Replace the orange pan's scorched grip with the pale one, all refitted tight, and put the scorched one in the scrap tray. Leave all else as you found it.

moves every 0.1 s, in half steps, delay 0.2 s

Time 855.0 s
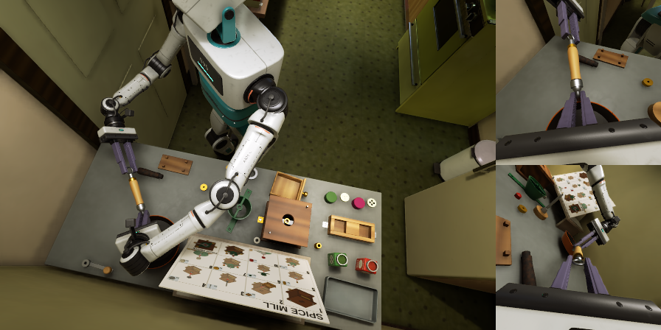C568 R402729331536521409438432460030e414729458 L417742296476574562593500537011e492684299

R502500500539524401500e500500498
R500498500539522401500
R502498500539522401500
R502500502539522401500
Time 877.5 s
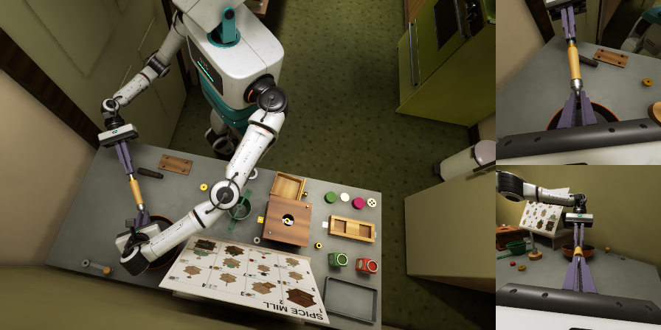C568 R403730330536522409407510466005e413728457 L417742296476574562593500537011e492684299

R500500500523514440500
R500500500523514440500
R500498500520512448500
R502498500514510463500
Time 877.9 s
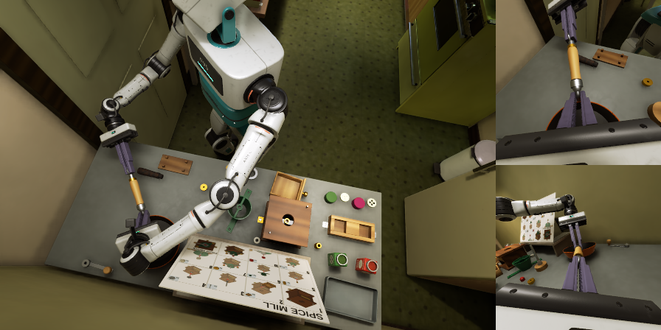C568 R403729330535522409412542476005e414729457 L417742296476574562593500537011e492684299

R502500502507504481500
R500500502
R500500500500500498500
hold
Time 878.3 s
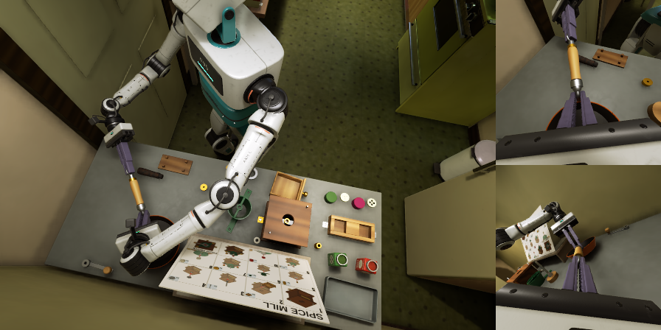C568 R403729330535522409427567488005e413728458 L417742296476574562593500537011e492684299

R502498500501502496500
R502498500510506474500
R500500500518512450500
R500500500523514440500
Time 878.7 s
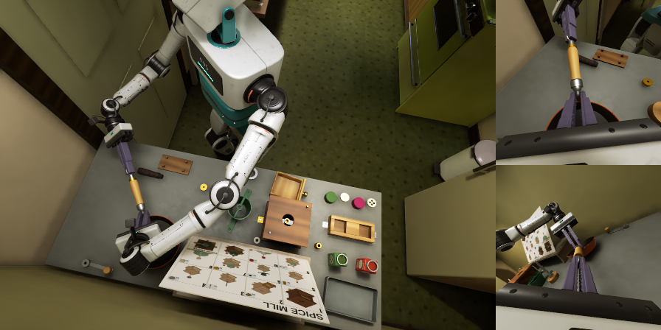C568 R403730330535522409428568488005e413728458 L417742296476574562593500537011e492684299

R500498500523514442500
R502498500518512450500
R502498502514510463500
R500498502507506479500
